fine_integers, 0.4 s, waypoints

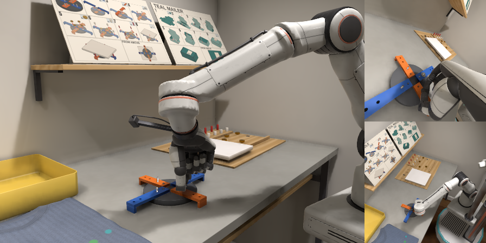R 370 462 34, 0 -1 -100, 65 -76 0, 4, tips 24 48 155, 26 82 157, 9 64 92, -14 60 81, -31 59 74. Base. Camera -263 913 358, 81 -56 -18, -57 -82 0
37029,46200,3399,29447,10785,-31,355,2392,4800,15504,2598,8207,15672,886,6362,9185,-1449,6027,8123,-3098,5874,7359,0,0,0

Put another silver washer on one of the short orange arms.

37014,46065,3306,29445,10790,-38,35,2521,5192,15276,2659,7828,15508,885,6371,9189,-1475,6059,8084,-3046,5870,7355,-3,8,0
